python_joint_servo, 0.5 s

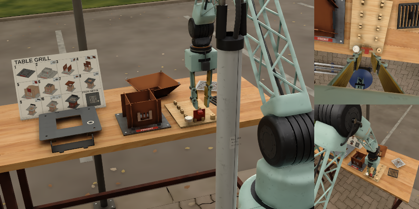R joints 2 35 112 0 32 -1, 736 -22 105, 1 0 -100, -1 -100 0, 38. Torso joints 150. Camera -765 568 852, 88 -23 -42, -27 -96 -5
arm.servo_j([0.030, 0.612, 1.957, -0.004, 0.561, -0.019])
arm.gripper.move(0.038)
torso.move(0.150)

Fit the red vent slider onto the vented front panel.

arm.servo_j([0.029, 0.651, 1.971, -0.005, 0.508, -0.018])
